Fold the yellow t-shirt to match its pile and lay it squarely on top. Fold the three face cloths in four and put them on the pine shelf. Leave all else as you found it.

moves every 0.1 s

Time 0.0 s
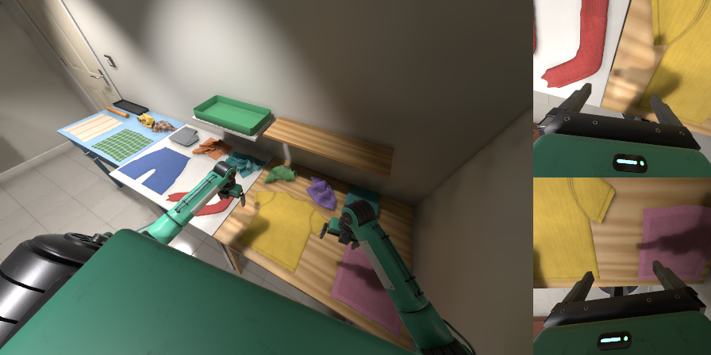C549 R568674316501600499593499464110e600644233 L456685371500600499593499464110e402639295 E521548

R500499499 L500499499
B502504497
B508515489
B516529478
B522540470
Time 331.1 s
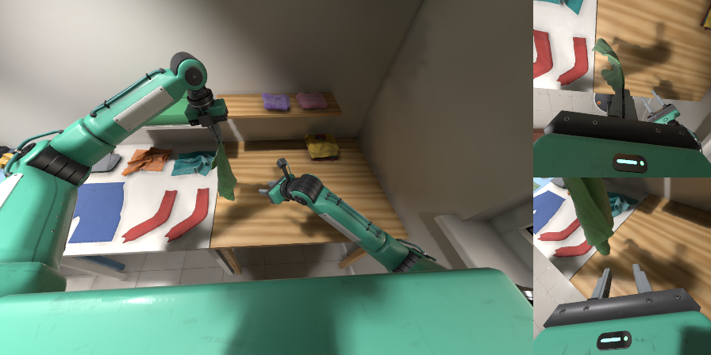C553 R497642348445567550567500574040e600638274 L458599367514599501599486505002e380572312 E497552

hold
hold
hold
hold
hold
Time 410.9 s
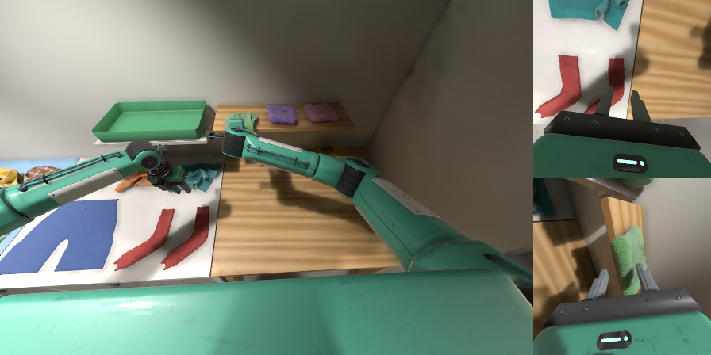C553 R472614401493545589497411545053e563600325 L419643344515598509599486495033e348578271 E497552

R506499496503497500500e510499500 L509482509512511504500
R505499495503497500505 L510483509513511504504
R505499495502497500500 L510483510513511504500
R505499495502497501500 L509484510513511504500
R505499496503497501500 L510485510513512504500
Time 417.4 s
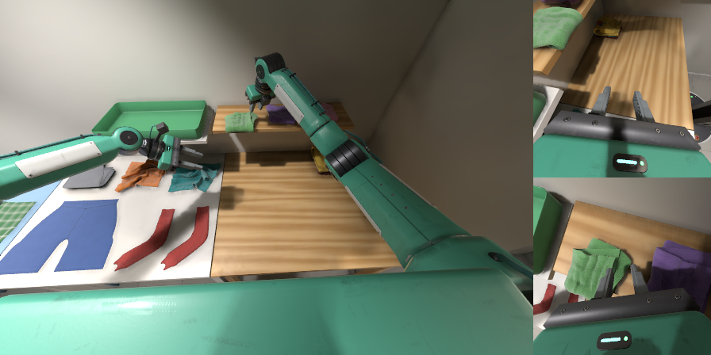C553 R487604424473588540587504550032e554587330 L439619359575562520513516402042e346563272 E497552

R500509513498503501500 L498501492494504495497
R501504506 L500500495
hold
R502499498
hold
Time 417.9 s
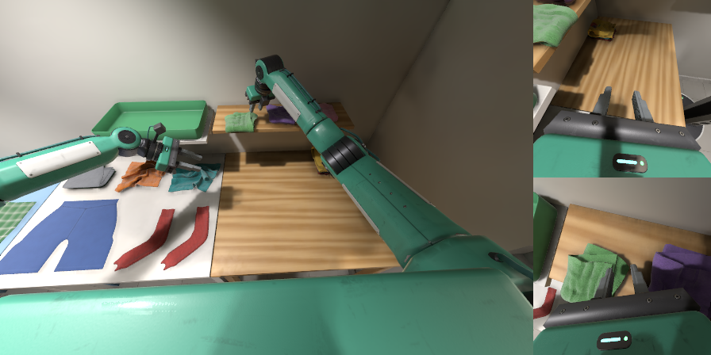C553 R487606427474588539588505548032e551585330 L438619358578561516511512401039e346565272 E497552

hold
hold
R502501501
R504503503
R505505504
R505506505
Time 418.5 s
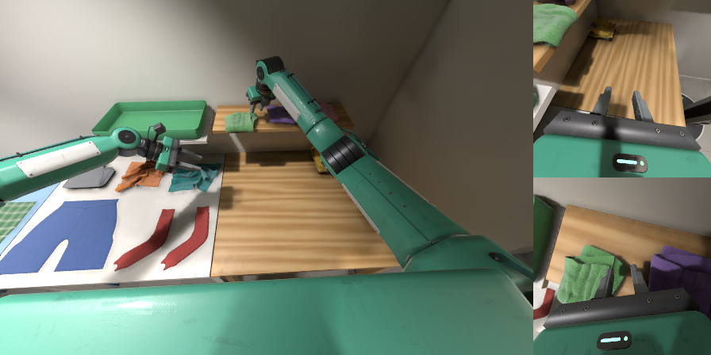C553 R488608428474588539588505548032e550584330 L438619358578561516511512401039e346565272 E497552

R503507503
R501508501
R499508499
R497506498
R497505498
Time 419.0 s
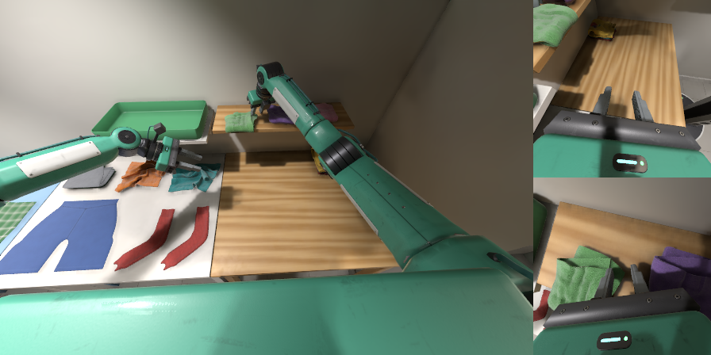C553 R488612430474588539588505548032e549585330 L438619358578561516511512401039e346565272 E497552

R498503498
R499501498
L501499499
hold
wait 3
R502500499
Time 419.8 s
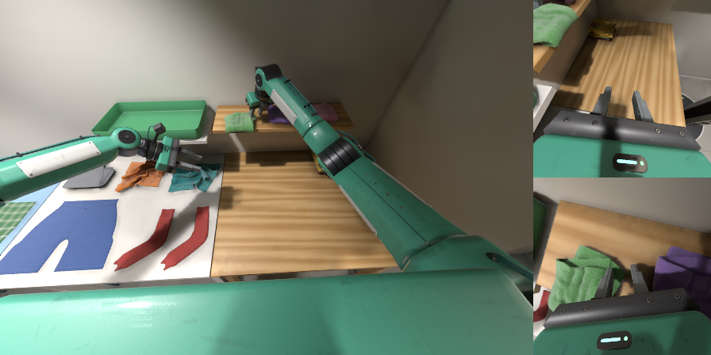C553 R486613430474588539588505548032e548585330 L438619358578561516511512401039e346565272 E497552

R502501499
hold
R501500498
R501501498
hold
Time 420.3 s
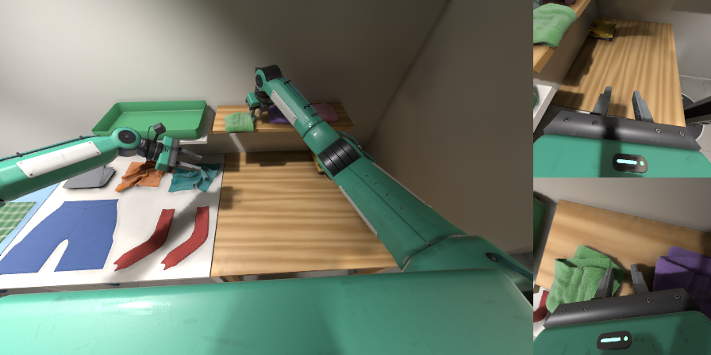C553 R487614430474588539588505548032e548586330 L438619358578561516511512401039e346565272 E497552

hold
R502501498
hold
R501501499499500500496
hold
R500501498500500500495
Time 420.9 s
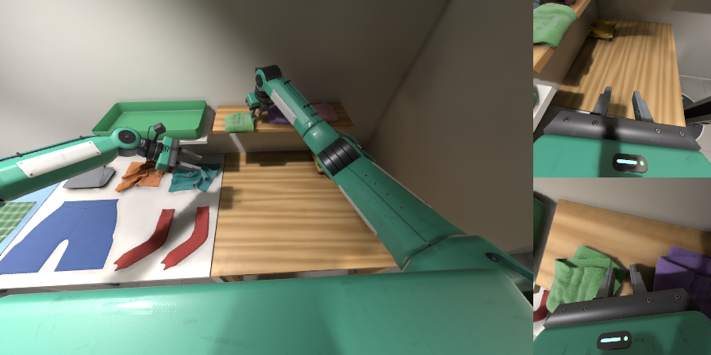C553 R486614430473588539588505548028e548585330 L438619358578561516511512401039e346565272 E497552

R500502497
R500502498500500500496
R500501498
R500501498500500500496
R499502497
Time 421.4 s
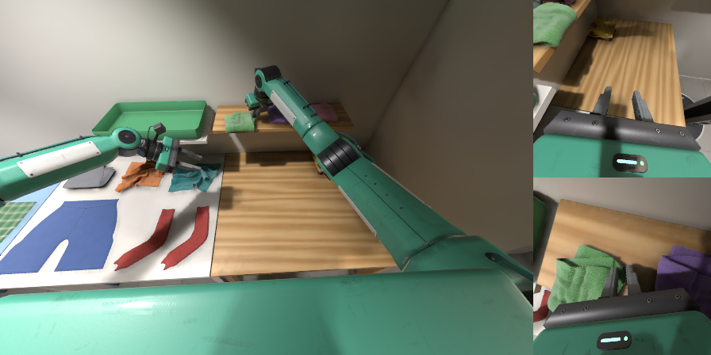C553 R486614429473588539588506548015e548586330 L438619358578561516511512401039e346565272 E497552

R500502497500500499496
R500502498
R500502498500500500497
R499502497
R500502498500500500497
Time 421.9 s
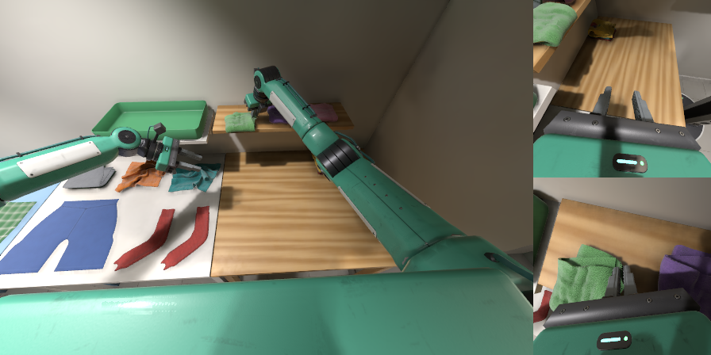C553 R485614429473588540588505548007e548587330 L438619358578561516511512401039e346565272 E497552

R499502498
R500502498
R499502497
hold
R500502498499500500490
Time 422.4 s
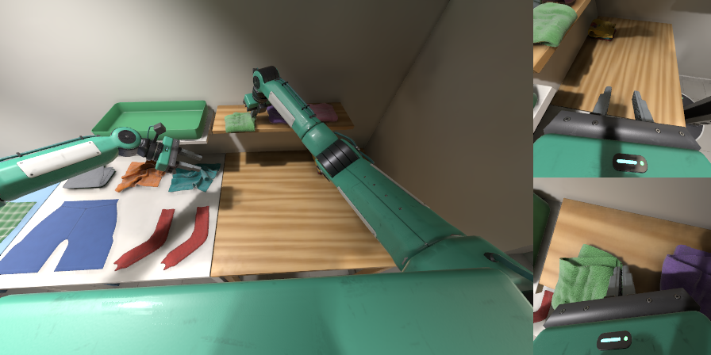C553 R484614429473588540588505548003e547587330 L438619358578561516511512401039e346565272 E497552

R500502498
hold
hold
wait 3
R499495497
R497488495
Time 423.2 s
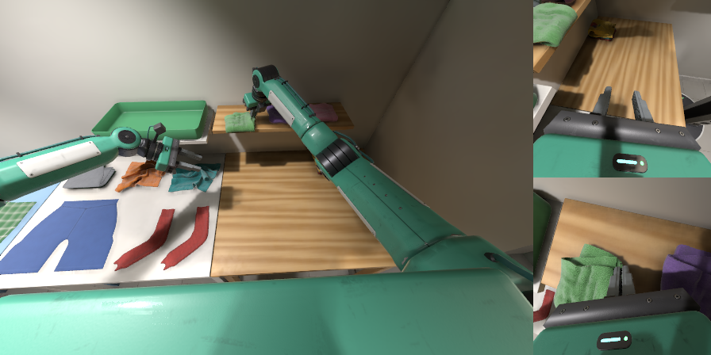C553 R483613428473588539588506548003e547586330 L438619358578561516511512401039e346565272 E497552

R494478493
R493471492501501499500
R493467490501502500500
R493468489501502501500
R492468490502503502500
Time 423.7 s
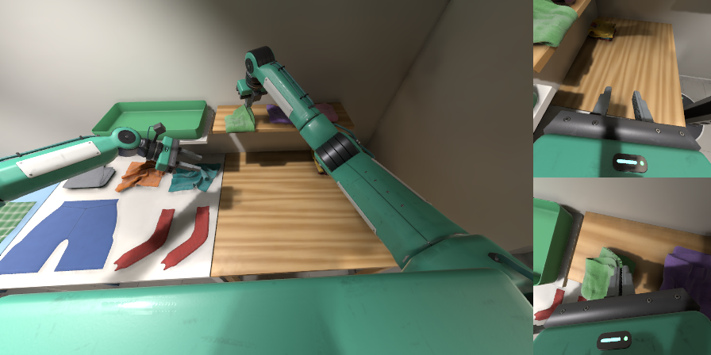C553 R479598424474587541589505546003e546582331 L438619358578561516511512401039e346565272 E497552

R492469490503503502500
R494469489502503502500
R496469488502504502500
R498469487502504502500
R500468487502503502500
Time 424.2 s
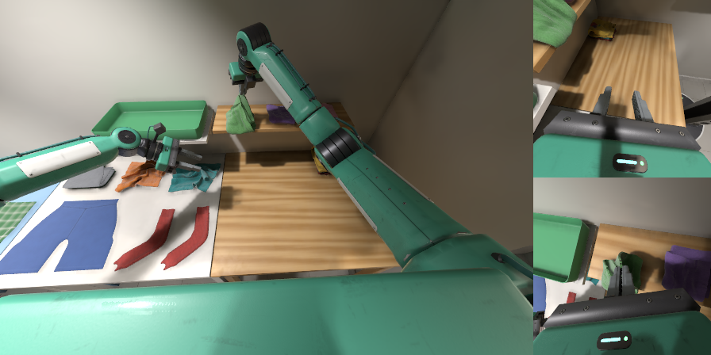C553 R476582418474585546591507540003e545579331 L438619358578561516511512401039e346565272 E497552

R502465487502503501500
R502463487502503501500
R502462486502503501500
R502463485502503501500e499484503
R502467484502504501500e500485503
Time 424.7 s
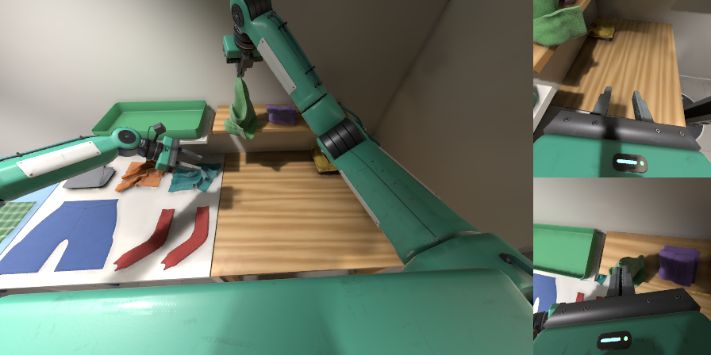C553 R476562412475582551593507536003e546573333 L438619358578561516511512401039e346565272 E497552

R502471483502504501500
R502480482501503501500
R503486480501503502500
R505493476500504501500
R508498472498504500500
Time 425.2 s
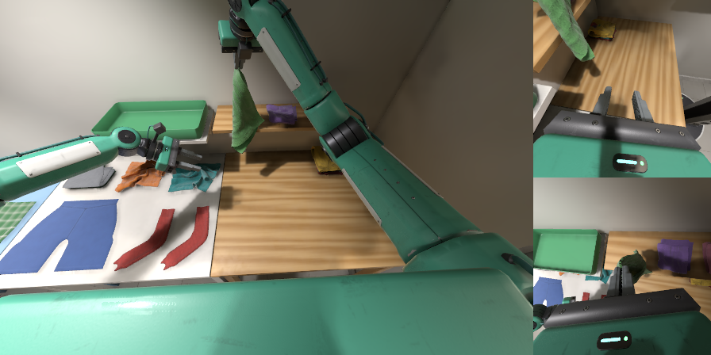C553 R477554401477581554595508529003e547572333 L438619358578561516511512401039e346565272 E497552

R511499467497504500500
R513500465496504500500e512506500
R514499465496504500500e521499502
R515500468496504500500e525493503
R514502472495503500500e523491503
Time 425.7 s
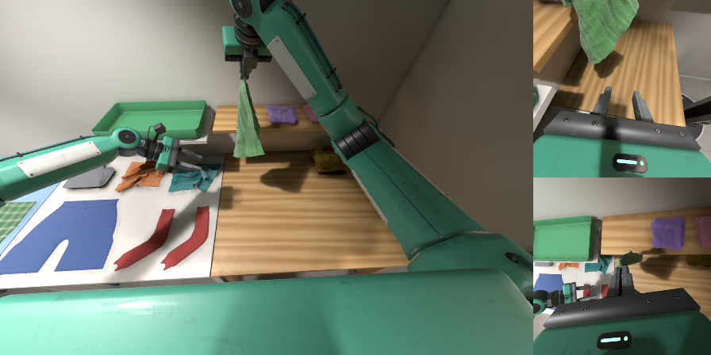C553 R483555385480584551597510523003e555574334 L438619358578561516511512401039e346565272 E497552

R513506476494503500500e521493502
R513514479493503500500e521496501
R513520480493503500500e525497500
R514527481492502500500e530501498
R514531483492502500500e530501497
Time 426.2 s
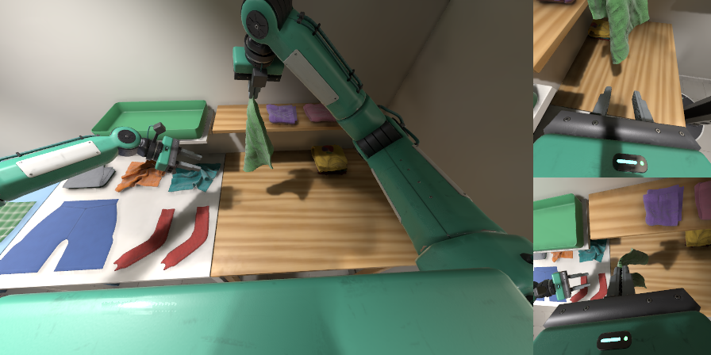C553 R490565374482590540598512516003e569572334 L438619358578561516511512401039e346565272 E497552

R513532486492502500500e530501496
R512532488492502500500e528498496
R510531490492502500500e526495496
R509530492492502500500e521491497
R508529493492502500500e519491497
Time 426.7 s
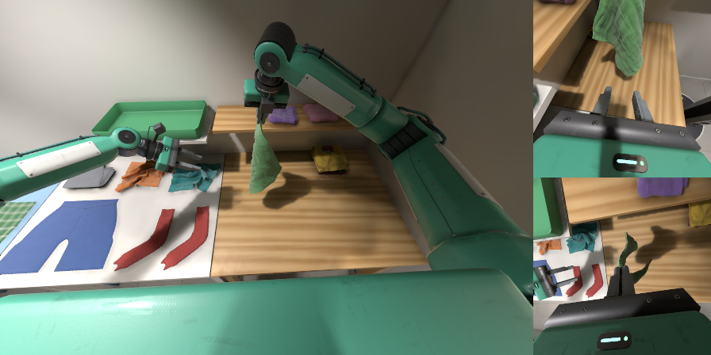C553 R494583369484595528599513511003e583570332 L438619358578561516511512401039e345565272 E497552

R508530494493502500500e513497497
R507527496493502500500
R506525497493502500500
R504520498495502500500
R503514498497501499500
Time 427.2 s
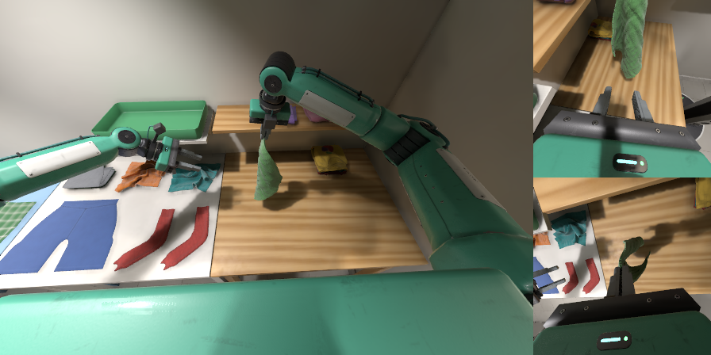C553 R497597367485597517599514506003e588573330 L438619358578561516511512401039e345565272 E497552

R502507498
hold
hold
hold
hold
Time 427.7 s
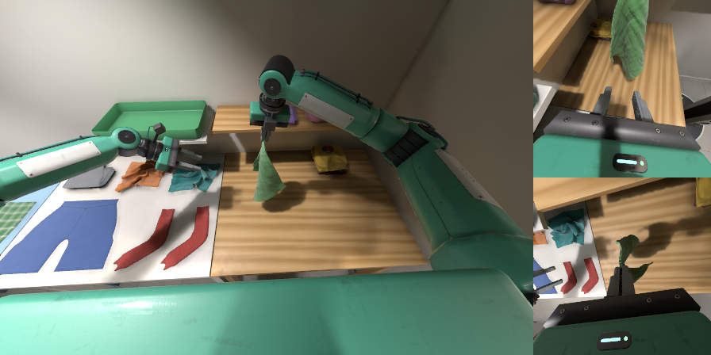C553 R497598367486598517599513506003e588574330 L438619358578561516511512401039e345565272 E497552

B494499500
B481497500
B465495501
B454494501
B451494501
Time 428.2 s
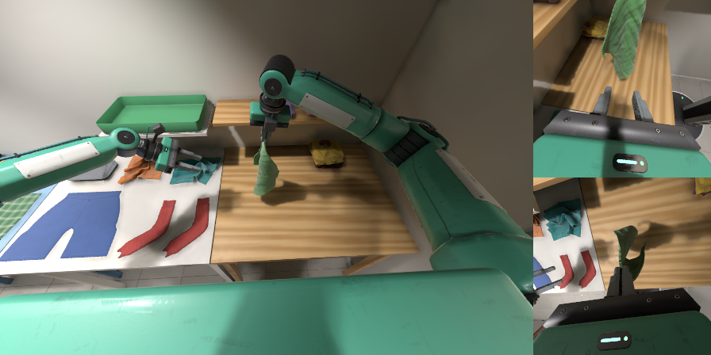C553 R497597366486598517599513506003e588574332 L438619357578561516511512401039e345565274 E497552

B454494500
B465495500
B483497500
R501503507
hold
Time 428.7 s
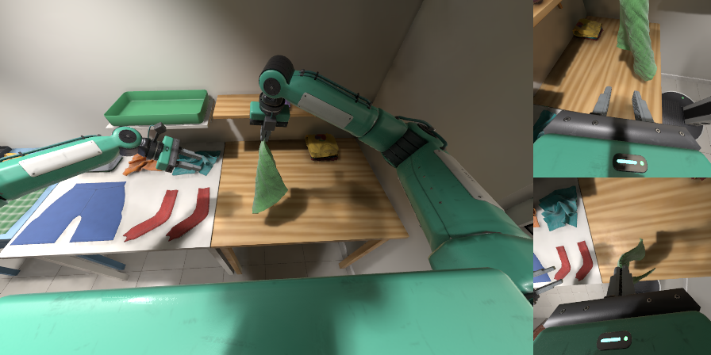C552 R497598369486598517599513506003e587574332 L438619360578561516511512401039e345565275 E497552

hold
hold
hold
hold
hold
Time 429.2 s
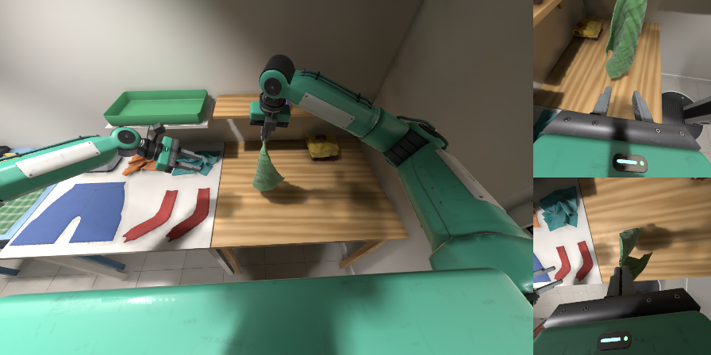C552 R497597367486598517599513506003e588574331 L438619358578561516511513401039e345565273 E497552

hold
hold
hold
hold
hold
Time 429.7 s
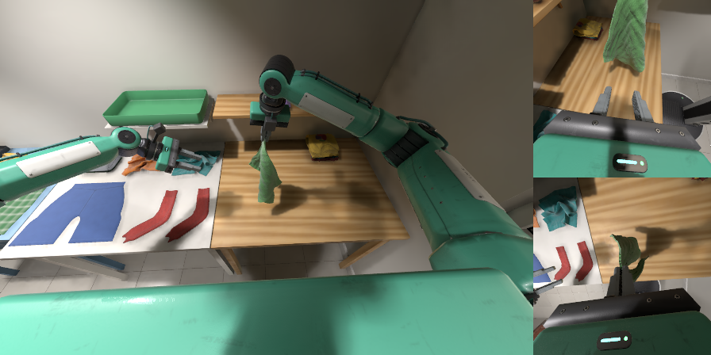C553 R497598367486598517599513506003e588574330 L438619358578561516511512401039e345565272 E497552

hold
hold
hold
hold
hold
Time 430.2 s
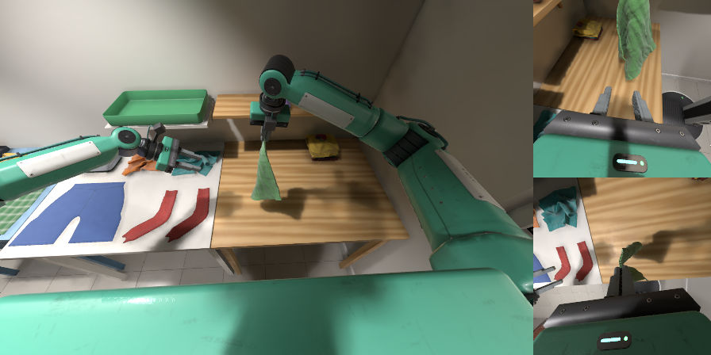C553 R497598367486598517599513506003e588574330 L438619358578561516511512401039e345565272 E497552

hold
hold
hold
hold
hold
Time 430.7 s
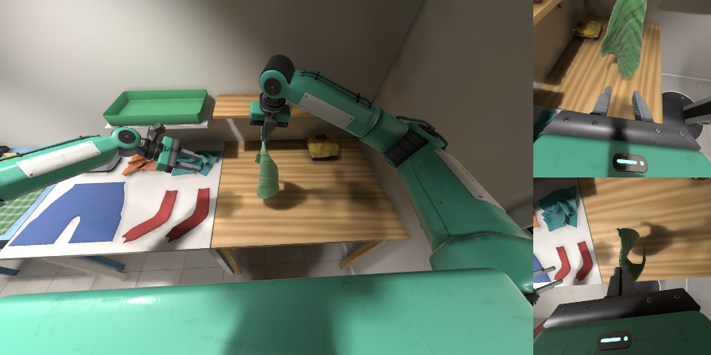C553 R497598367486598517599513506003e588574330 L438619358578561516511512401039e345565272 E497552

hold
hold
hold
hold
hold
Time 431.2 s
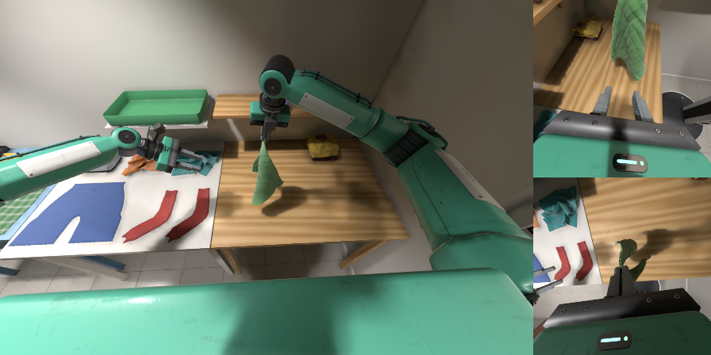C553 R497598367486598517599513506003e588574330 L438619358578561516511512401039e345565272 E497552

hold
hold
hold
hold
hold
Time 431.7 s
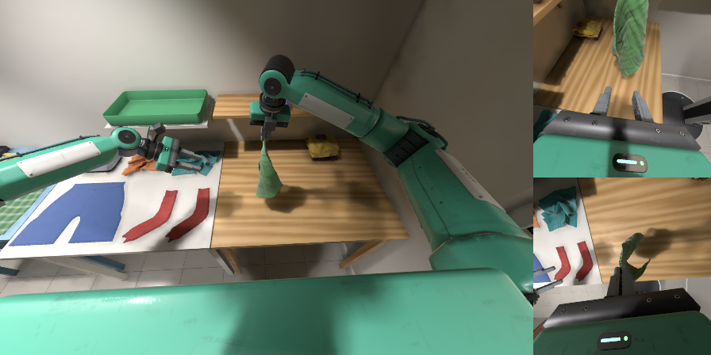C553 R497598367486598517599513506003e588574330 L438619358578561516511512401039e345565272 E497552

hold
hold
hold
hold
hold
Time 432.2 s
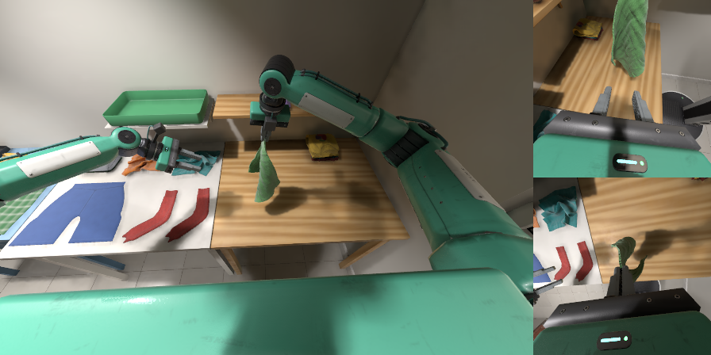C553 R497598367486598517599513506003e588574330 L438619358578561516511512401039e345565272 E497552

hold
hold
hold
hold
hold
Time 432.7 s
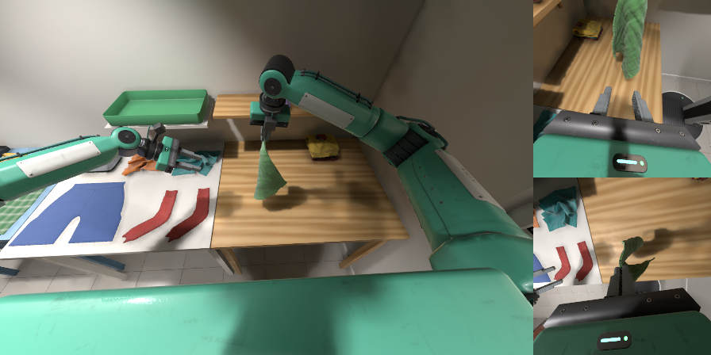C553 R497598367486598517599513506003e588574330 L438619358578561516511512401039e345565272 E497552

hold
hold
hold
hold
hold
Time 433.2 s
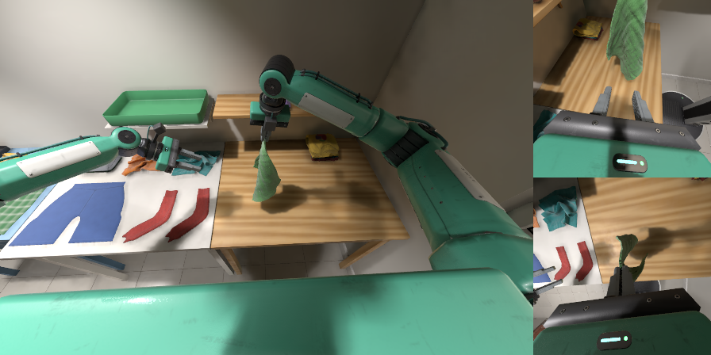C553 R497598367486598517599513506003e588574330 L438619358578561516511512401039e345565272 E497552

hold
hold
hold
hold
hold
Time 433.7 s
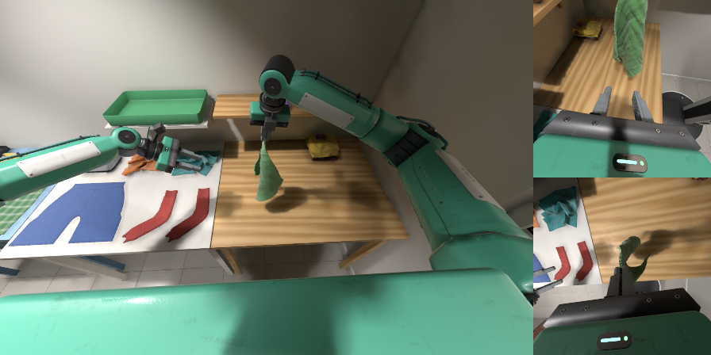C553 R497598367486598517599513506003e588574330 L438619358578561516511512401039e345565272 E497552

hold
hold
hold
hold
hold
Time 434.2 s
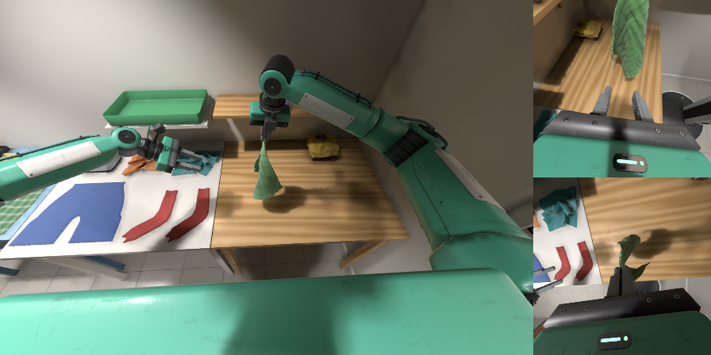C553 R497598367486598517599513506003e588574330 L438619358578561516511512401039e345565272 E497552

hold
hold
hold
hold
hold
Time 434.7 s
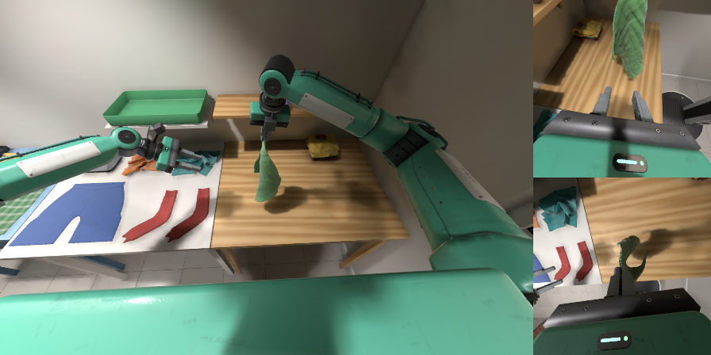C553 R497598367486598517599513506003e588574330 L438619358578561516511512401039e345565272 E497552

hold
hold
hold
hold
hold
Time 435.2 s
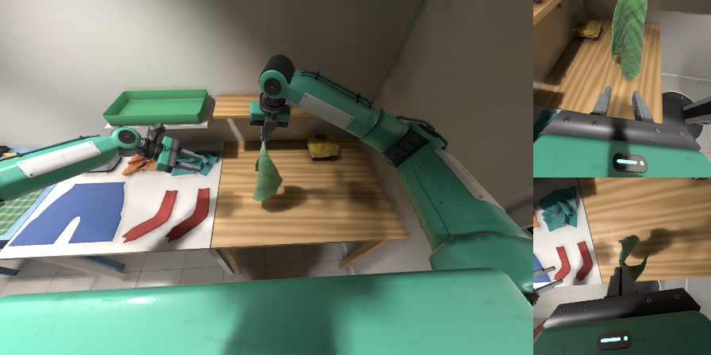C553 R497598367486598517599513506003e588574330 L438619358578561516511512401039e345565272 E497552

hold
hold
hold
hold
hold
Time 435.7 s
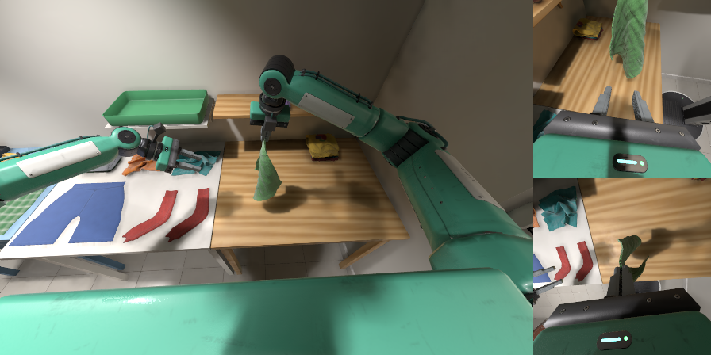C553 R497598367486598517599513506003e588574330 L438619358578561516511512401039e345565272 E497552

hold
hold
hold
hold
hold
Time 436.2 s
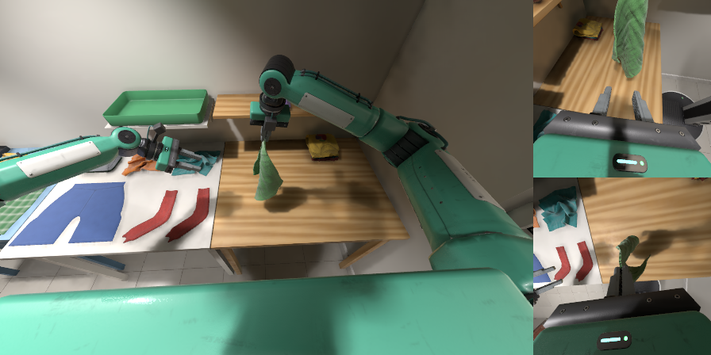C553 R497598367486598517599513506003e588574330 L438619358578561516511512401039e345565272 E497552

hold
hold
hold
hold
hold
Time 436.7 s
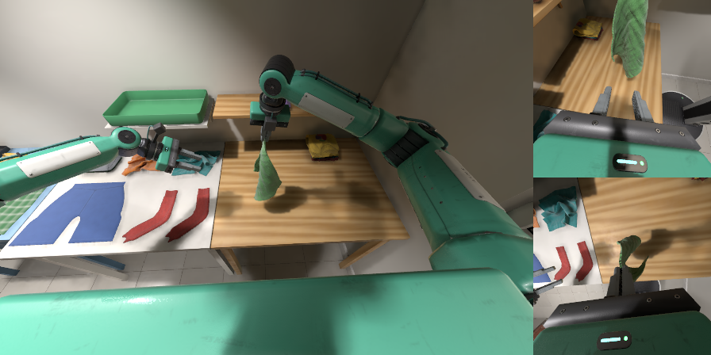C553 R497598367486598517599513506003e588574330 L438619358578561516511512401039e345565272 E497552

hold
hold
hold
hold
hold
